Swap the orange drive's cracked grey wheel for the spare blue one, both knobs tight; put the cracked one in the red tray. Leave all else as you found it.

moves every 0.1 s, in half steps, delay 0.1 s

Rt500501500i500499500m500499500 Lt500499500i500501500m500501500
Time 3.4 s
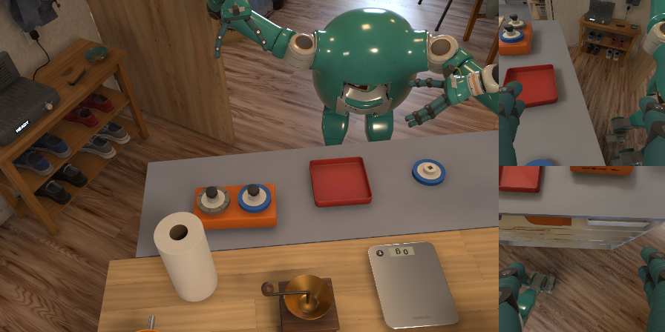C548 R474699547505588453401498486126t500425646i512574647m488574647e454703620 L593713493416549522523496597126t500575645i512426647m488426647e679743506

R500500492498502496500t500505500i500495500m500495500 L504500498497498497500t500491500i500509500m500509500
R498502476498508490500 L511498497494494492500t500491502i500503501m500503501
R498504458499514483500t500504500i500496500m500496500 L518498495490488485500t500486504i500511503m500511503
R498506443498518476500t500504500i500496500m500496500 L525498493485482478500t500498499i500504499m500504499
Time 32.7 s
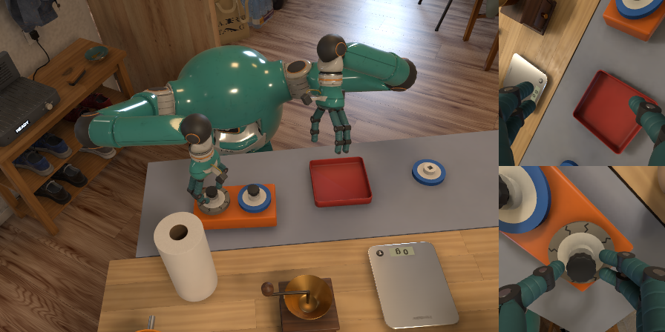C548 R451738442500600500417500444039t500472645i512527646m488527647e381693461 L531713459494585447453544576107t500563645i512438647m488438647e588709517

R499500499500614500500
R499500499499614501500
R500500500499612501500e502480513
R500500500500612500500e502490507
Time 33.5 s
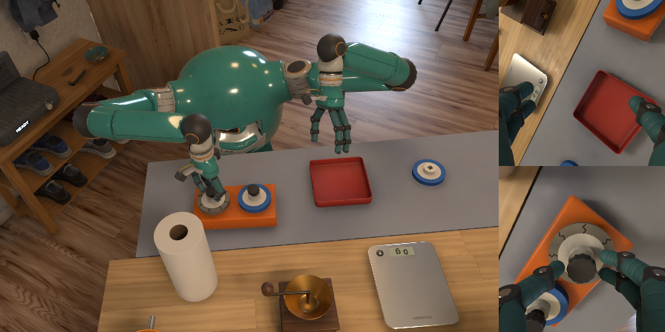C548 R451738442500600500452500588039t500472645i512527646m488527647e381688464 L531713459494585447453544576107t500563645i512438647m488438647e588709517

R500500500499614501500e501504496
R500500500499614501500t500504500i500496500m500496500
R499500499500612500500t500508500i500493500m500492500e501502499
R500500500500612500500t500508498i500495499m500494499
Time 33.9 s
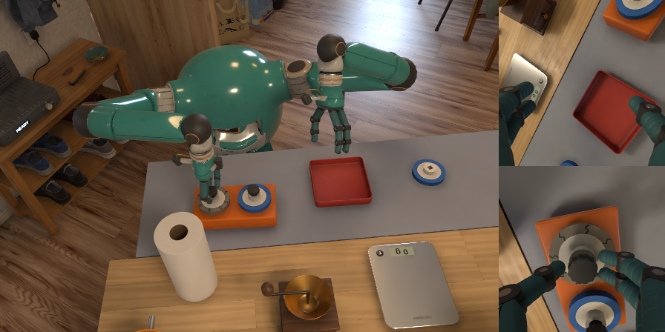C548 R451738442500600500533500594032t500475646i512524646m488524647e381688464 L531713459494585447453544576107t500563645i512438647m488438647e588709517

R500502500500614500500t500502500i500498500m500497500e501504499
R500500500500606500500i500496500
R500500500500562500500m500501500
R500498500500510500500t500501500i500500501m500499500
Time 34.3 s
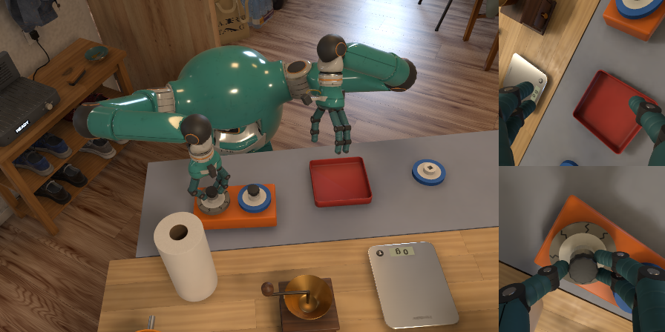C548 R451738442500600500584500554027t500477645i512521646m488522647e381689464 L531713459494585447453544576107t500563645i512438647m488438647e588709517

R500500500500466500500t500512496i500492497m500490497
R500500497500438500500t500523491i500484494m500482494
R501500499500414500500t500525489i500481492m500481493
R500498500501396499500t500518493i500486495m500485495
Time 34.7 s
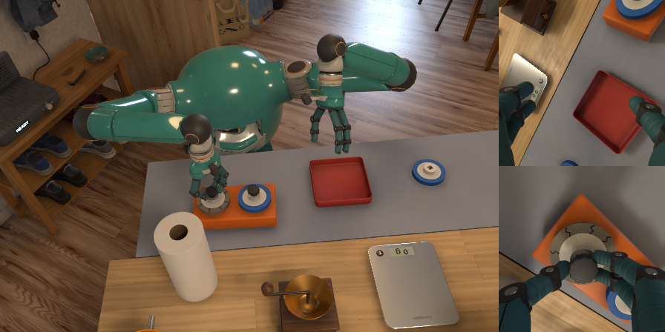C548 R451738442500600500557500582022t500480645i512519646m488520646e381691463 L531713459494585447453544576107t500563645i512438647m488438647e588709517

R501498501501388499500t500517493
R501500501500386500500t500516493i500487495m500486495e501510493
R500500503500386500500t500519492i500485494m500484494
R499498501500388500500t500521491i500483494m500483494e501510493
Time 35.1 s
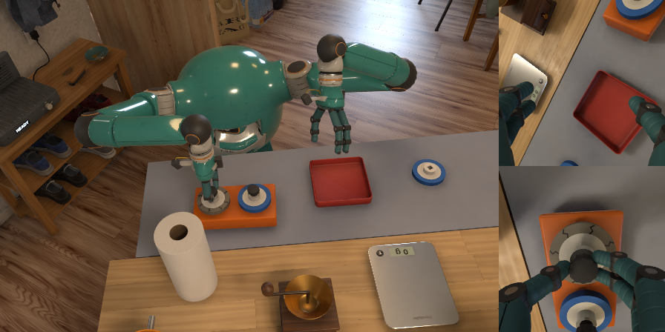C548 R452738442500600500489500599023t500480645i512519646m488520646e381694461 L531713459494585447453544576107t500563645i512438647m488438647e588709517

R499498501500386500500t500519492i500486495m500485495
R499498501500386500500t500521490i500484494m500483494
R499500501500386500500t500524489i500482493m500481493e503516491
R499498501500386500500
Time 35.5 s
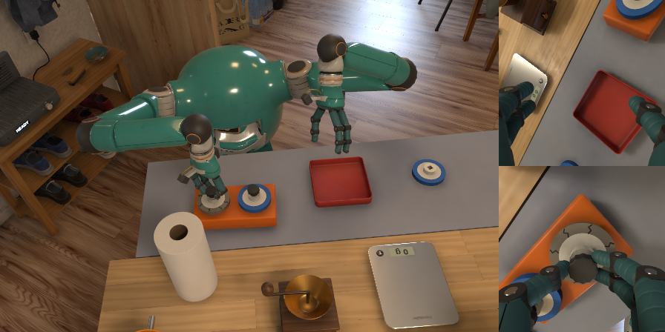C548 R452738442500600500413500550022t500480645i512519646m488519646e382698459 L531713459494585447453544576107t500563645i512438647m488438647e588709517

R499498501500388500500t500523489
R497498500500388500500i500483493m500482493e503516491
R497498500500386500500
R497498500500386500500e500506497
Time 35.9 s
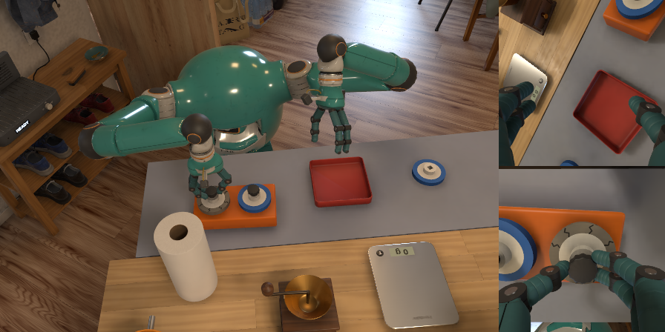C548 R452738442500600500402500480022t500480645i512519646m488519646e382701457 L531713459494585447453544576107t500563645i512438647m488438647e588709517

R497498500500386500500e499496501
R497498500500388500500
R496498499500388500500e499504499
R497498497500388500500e497496503
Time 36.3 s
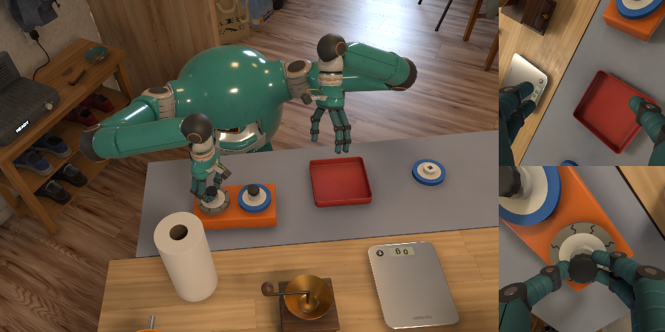C548 R452738442500600500459500409022t500480645i512519646m488519646e382702456 L531713459494585447453544576107t500563645i512438647m488438647e588709517

R499498499500386500500e499492504
R499498499501386499500e499498501
R499496499501388499500e497496503
R499496499500388500500
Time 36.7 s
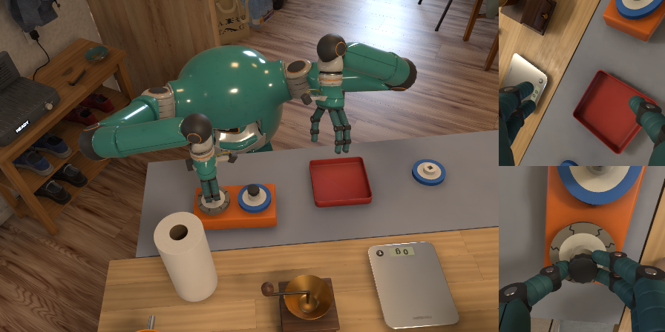C548 R452738442500600500530500405022t500480645i512519646m488519646e382701457 L531713459494585447453544576107t500563645i512438647m488438647e588709517

R499494499500386500500e501508496
R500494497501394499500
R501494499501434499500
R500494500499474499500
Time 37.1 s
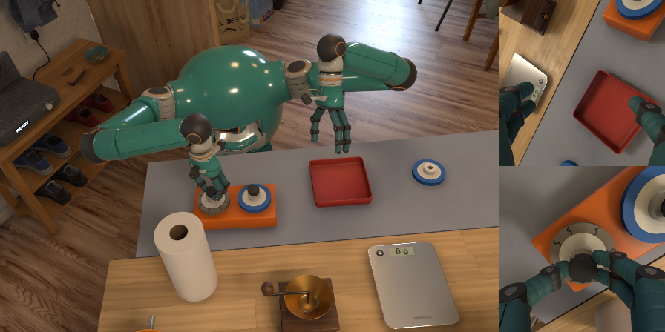C548 R451738442500600501589500455022t500480645i512519646m488519646e383704456 L531713459494585447453544576107t500563645i512438647m488438647e588709517

hold
hold
R501496499500498500500t500518492i500487495m500486495
R503498500500494500500t500506498i500495499m500495499
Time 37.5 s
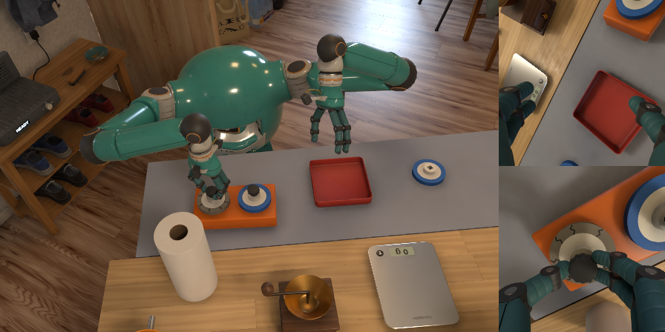C548 R451738442500600500591500458022t500480645i512519646m488519646e382704455 L531713459494585447453544576107t500563645i512438647m488438647e588709517

R503498500500498500500t500499500i500501500m500501500
R501498499500508500500t500498500i500502500m500502500
R500500500501540501500t500498500i500504500m500504500
R500500500501572501500t500497500i500504500m500504500e499484507
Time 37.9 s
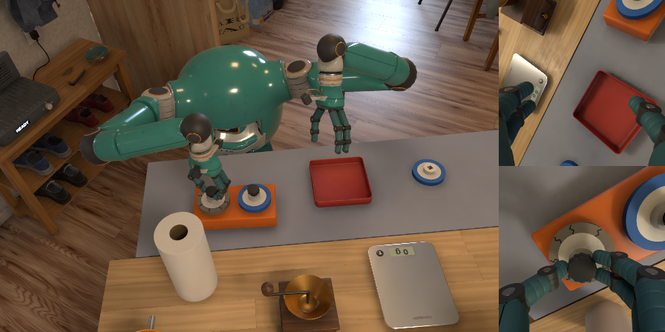C548 R452737442500600500586500449028t500476645i512521646m488521646e383704456 L531713459494585447453544576107t500563645i512438647m488438647e588709517

R500500500500596500500t500495500i500506500m500505500
R500500500499608501500t500496500m500504500
R500502500499612501500t500498500m500503500e496482510
R500500500500612500500
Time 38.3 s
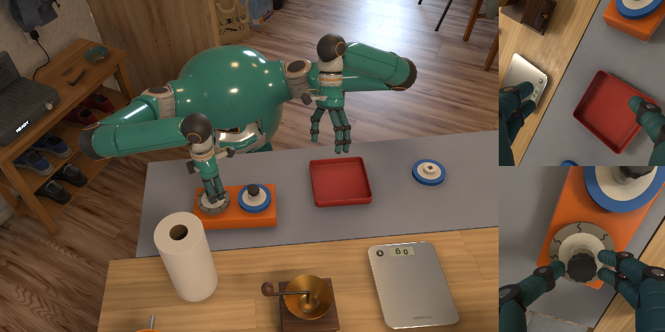C548 R452737442500600500527500404038t500472645i512526646m488526646e382700457 L531713459494585447453544576107t500563645i512438647m488438647e588709517

R499500501500612500500
R500500500500612500500e498480511
R500500500500614500500
R500500500500614500500
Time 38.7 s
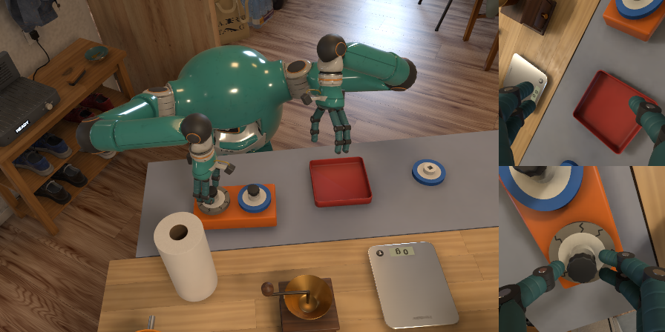C548 R452737442500600500447500415038t500472645i512527646m488527646e381696460 L531713459494585447453544576107t500563645i512438647m488438647e588709517

R499500499499612501500e500480511
R499500499499614501500
R500498500500614500500
R500500500500612500500e499480513
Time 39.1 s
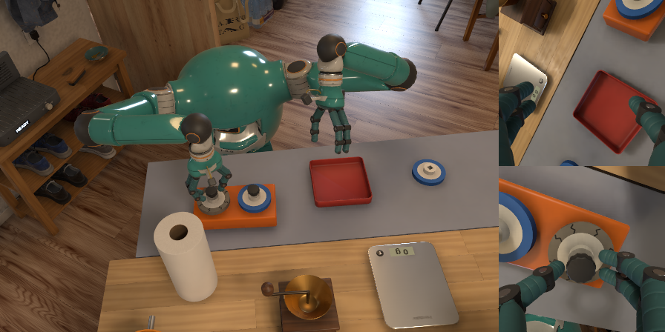C548 R452737442500600500402500483038t500472645i512527646m488527646e381692462 L531713459494585447453544576107t500563645i512438647m488438647e588709517

R500500500500612500500
R500500500500612500500
R500500500500614500500
R499500499499614501500e502494504
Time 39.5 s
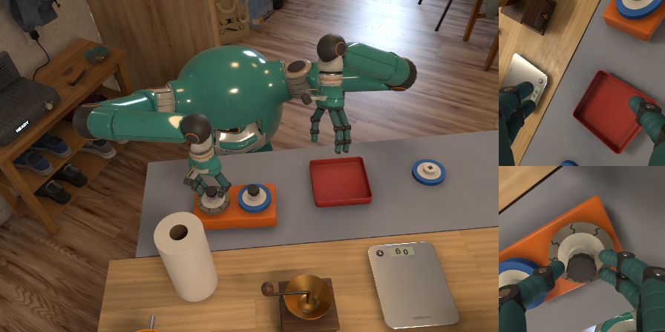C548 R451737442500600500415500552038t500472645i512527646m488527646e381689464 L531713459494585447453544576107t500563645i512438647m488438647e588709517

R500500500499614501500e500500500
R500500500500612500500
R500500500500612500500e501498501
R500500500501614501500t500504500i500497500m500496500e500504497
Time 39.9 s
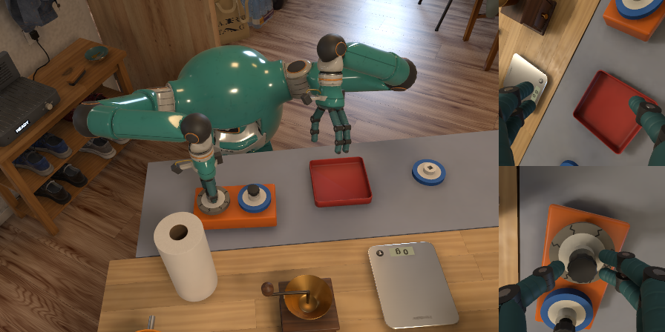C548 R451737442500600500481500598038t500472645i512527646m488527646e381688465 L531713459494585447453544576107t500563645i512438647m488438647e588709517

R500500500500614500500t500511500i500490500m500489500
R500500500499612501500t500507498i500495499m500495499e499502499
R500500500500614500500t500502500i500499500m500498500
R500500500500604500500t500502500i500499500m500498500e501506496
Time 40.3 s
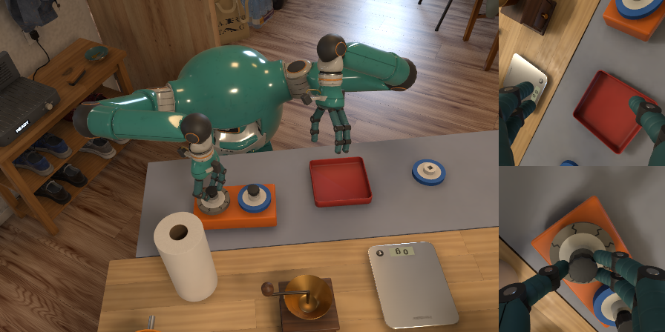C548 R452737442500600500568500573027t500478645i512521646m488521646e381688464 L531713459494585447453544576107t500563645i512438647m488438647e588709517

R500500500500562500500t500514496i500490498m500490497
R500500500500510500500t500524490i500482494m500481494
R500500500500468500500t500529486i500478492m500478491
R500500500500438500500t500527487i500480492m500480492
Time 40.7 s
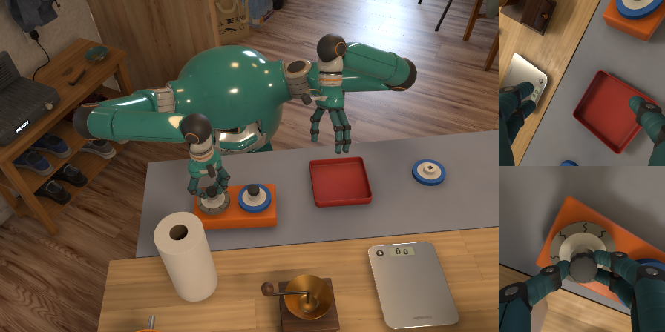C548 R451737442500600500583500556022t500480645i512520646m488519646e381689464 L531713459494585447453544576107t500563645i512438647m488438647e588709517

R500500500500412500500
R501500501500396500500t500525489i500481493
R501500501500388500500t500524489m500481493
R499500501500388500500i500482493m500482493e503508494
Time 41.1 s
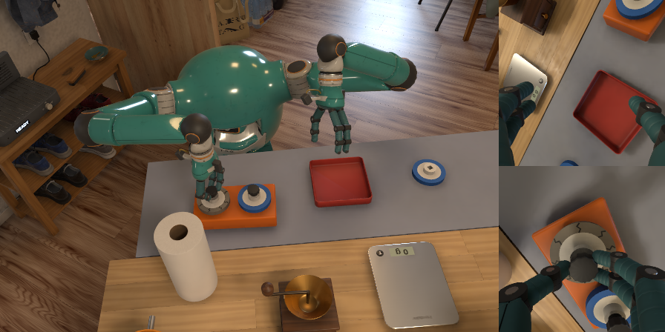C548 R452737442500600499530500595022t500480645i512519646m488519646e381693462 L531713459494585447453544576107t500563645i512438647m488438647e588709517

R499500501500388500500
R499500501500386500500
R499500501501386501500e503514491
R499500501501388501500
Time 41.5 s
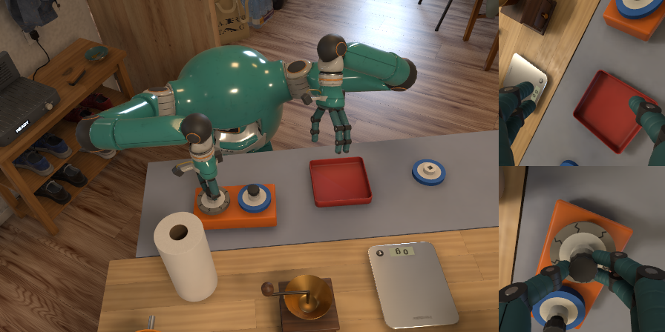C548 R452737442500600500441500581022t500480645i512519646m488519646e382696459 L531713459494585447453544576107t500563645i512438647m488438647e588709517

R499498501500386500500t500523490
R497500500501386499500
R497500500501388499500e500518492
R497498500500388500500
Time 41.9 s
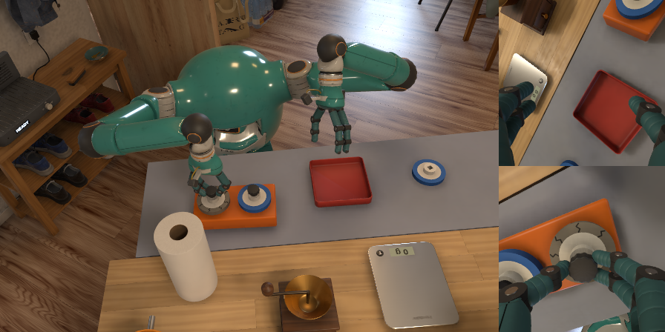C548 R452737442500600500401500510022t500480645i512519646m488519646e382700457 L531713459494585447453544576107t500563645i512438647m488438647e588709517

R497498500500386500500e500506497
R497500500500386500500e499496501
R499500499500388500500e499498501
R499498499500388500500e499504499
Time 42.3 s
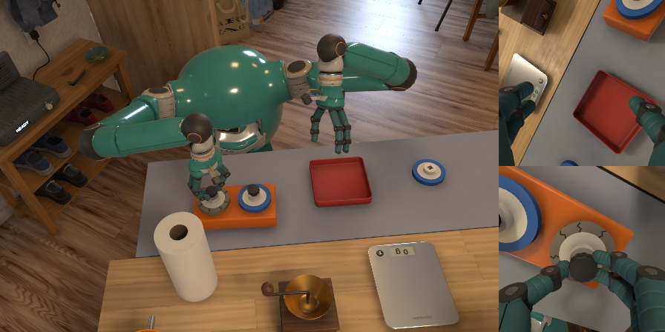C548 R452737442500600500426500433022t500480645i512519646m488519646e383701457 L531713459494585447453544576107t500563645i512438647m488438647e588709517

R499498499501386499500e497496503
R499498499501386499500i500483494m500483494
R499498499499388499500e500500500
R500496497499388499500e499492504
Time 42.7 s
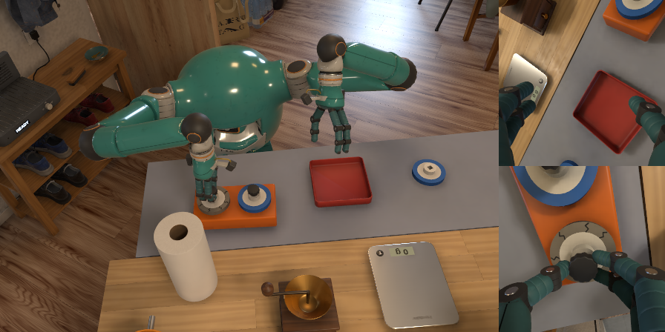C548 R452737442500600500500500400022t500480645i512519646m488519646e382701457 L531713459494585447453544576107t500563645i512438647m488438647e588709517

R500496497501386499500
R501494499501386499500e505510494
R501498499500388500500
R500498500500394500500
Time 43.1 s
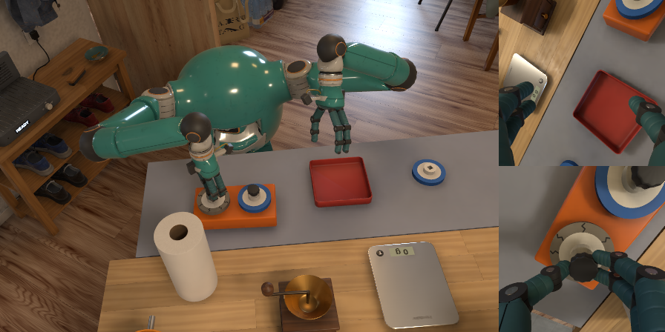C548 R452736442500600500566500425022t500480645i512519646m488519646e383702456 L531713459494585447453544576107t500563645i512438647m488438647e588709517

R501498501500432500500
R500500500t500522491m500483494
R500500500500496500500
hold
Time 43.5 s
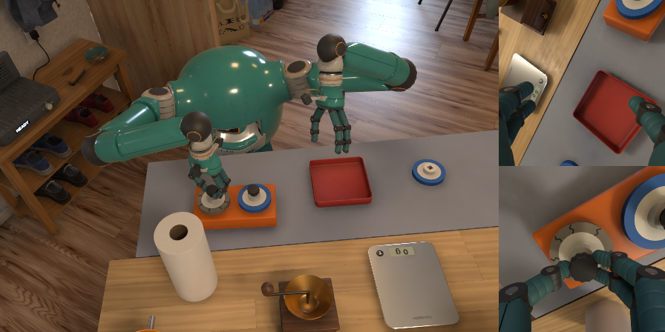C548 R452736442500600500590500457022t500480645i512519646m488519646e384705455 L531713459494585447453544576107t500563645i512438647m488438647e588709517

hold
R500492500e499490504
R496482499
R486470495
R473464488499502499500
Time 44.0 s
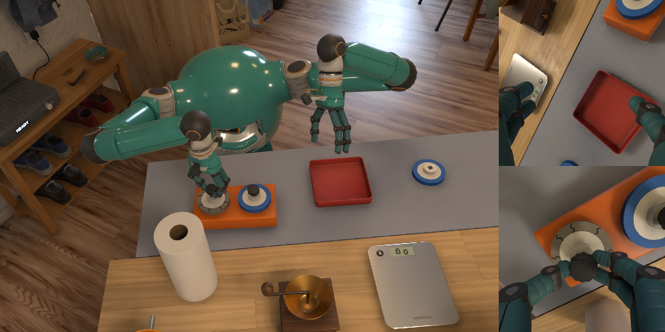C548 R451734442500600500591500458022t500480645i512519646m488519646e383703456 L531713459494585447453544576107t500563645i512438647m488438647e588709517

R454466482493506499500
R438474475489508498500 L496500499
R427486473481512496500 L483500492502498504500
R422496469476516497500e426502535 L465502481503496508500
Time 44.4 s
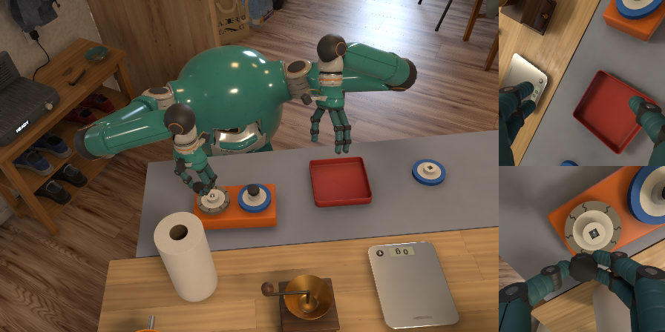C548 R440727437502600494588496454022t500480645i512519646m488519646e373702460 L531713459494585447453544576107t500563645i512438647m488438647e587709515

R420500469474520495500 L444504469506494514500
R420502469473520494500 L425506463508494518500
R420506469472520495500t500521491i500484494m500484494 L404510457509492522500
R422506469472520495500 L391514456509488522500
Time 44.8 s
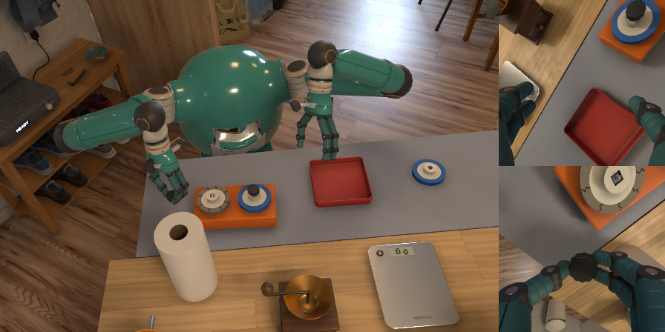C548 R423727430503597474581482444022t500480645i512519646m488519646e357705469 L517714452486586451445535576107t500563645i512438647m488438647e579708503

R428504471474518495500 L384516460511486521500
R434502474477516495500 L380518465512488519500
R448502482481512496500 L379522472513488518500e422492443
R466502487489508498500 L379524480512486517500
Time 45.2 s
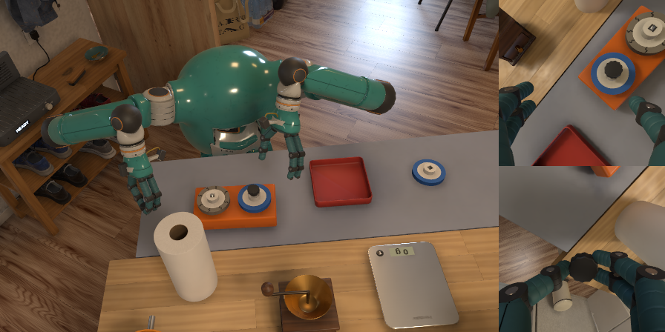C548 R408728424502590457572469438022t500480645i512519646m488519646e346708479 L492718444478588458434518573108t500563645i512438647m488438647e562707488

R483502492494504500500 L381526487512484514500
L381530493512486511500
R500500500 L394530497510488510500
L407526501509488508500
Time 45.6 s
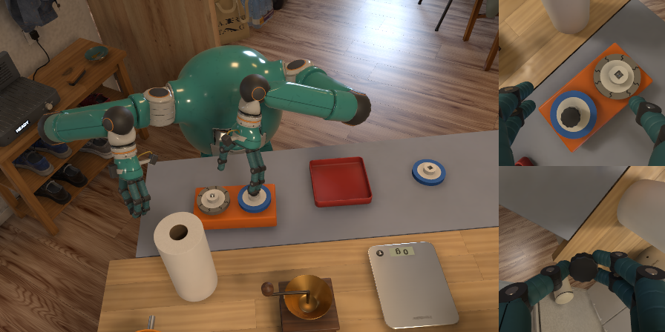C548 R405728423501588453570466438022t500480645i512519646m488519646e344708481 L469723442475589463426507567108t500563645i512438647m488438647e547706481

L432522502506490505500
L452516502503494503500
L476508502
L493502502500500503500
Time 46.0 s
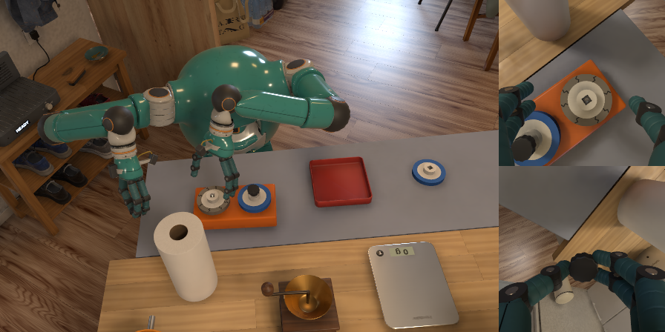C548 R405728423501588453570466438022t500480645i512519646m488519646e344708481 L452728442474590466421501561108t500563645i512438647m488438647e534707477

hold
hold
hold
L500514503t500499500i500501500m500501500
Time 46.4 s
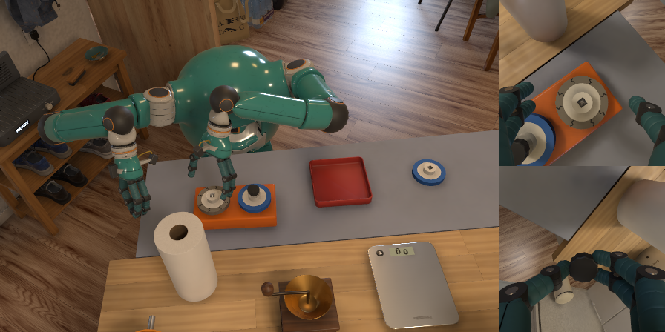C548 R405728423501588453570466438022t500480645i512519646m488519646e344708481 L452728442473590466421500561108t500563645i512438647m488438647e535707477

L502532504
L502550504
L503562506
L503562506
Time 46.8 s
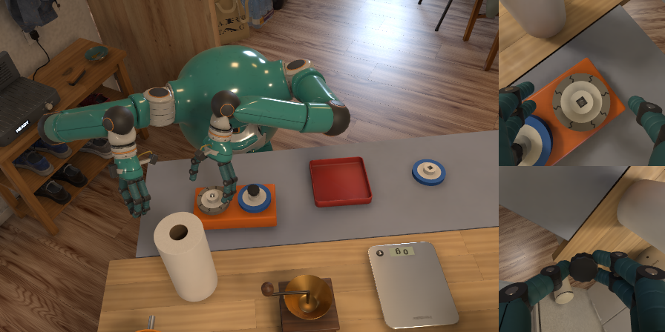C548 R405728423501588453570466438022t500480645i512519646m488519646e344708481 L452734443473590465421500562106t500562645i512439647m488439647e536710476

L502554504t500496501i500503500m500503500
L501540501t500488501i500511500m500511500
L500526500t500489500i500511500m500511500
L500512500i500511500m500511500
